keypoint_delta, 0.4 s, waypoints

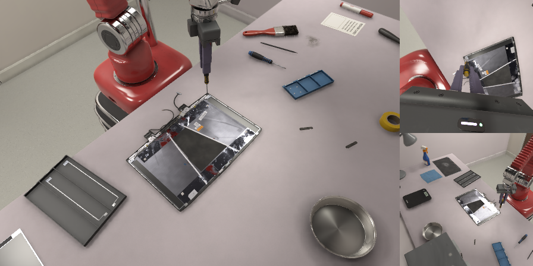R -19 578 658, -4 100 -1, 26 0 -97, 17. Camera 720, -5 82 58, 100 6 0

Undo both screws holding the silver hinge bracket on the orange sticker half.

R500505499517501495483501512
